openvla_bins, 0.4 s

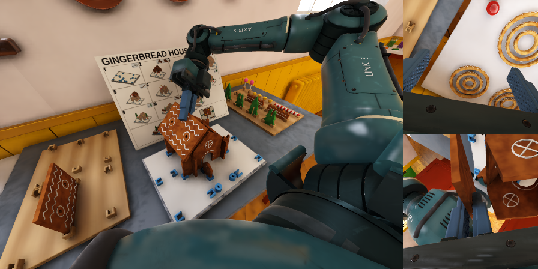R -41 -44 337, -18 98 -12, 54 20 82, 7. L -503 66 34, 0 73 68, -61 54 -58, 105. Base. Head -32 43. Camera 364, 0 -73 -68

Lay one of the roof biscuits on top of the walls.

130 131 131 123 134 130 16 128 128 128 128 128 128 243 128 128 128 128 128
